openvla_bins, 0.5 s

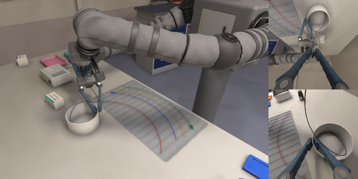R -160 89 782, 30 94 -16, -91 23 -35, 2. L -188 -65 655, -35 34 87, -90 14 -42, 8. Camera 567, 1 -83 -56

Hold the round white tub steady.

128 128 128 128 128 128 0 108 182 156 89 127 177 1
